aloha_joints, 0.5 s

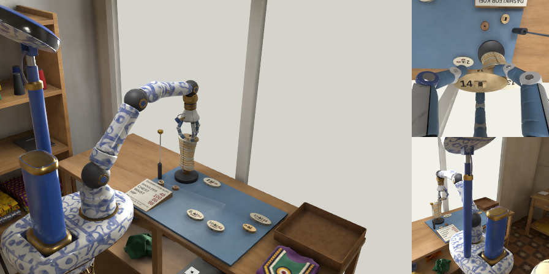R joints 3 33 2 67 -2 80 -62, 599 -20 1135, 1 -1 -100, 49 87 -1, 52, tips 0 -33 146, 29 16 146, -30 17 146. Torso joints 580. Base. Camera -711 -1166 1960, 71 56 -43, 64 -77 4
[0.047, 0.569, 0.027, 1.168, -0.029, 1.397, -1.083, 0.36, 0.000, -0.033, 0.146, 0.029, 0.016, 0.146, -0.030, 0.017, 0.146, 0.580, 0.000, 0.000, 0.000]

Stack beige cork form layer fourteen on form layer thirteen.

[0.003, 0.776, 0.032, 0.830, -0.030, 1.528, -1.025, 0.26, 0.000, -0.030, 0.145, 0.024, 0.016, 0.145, -0.023, 0.013, 0.144, 0.580, 0.000, 0.000, 0.000]
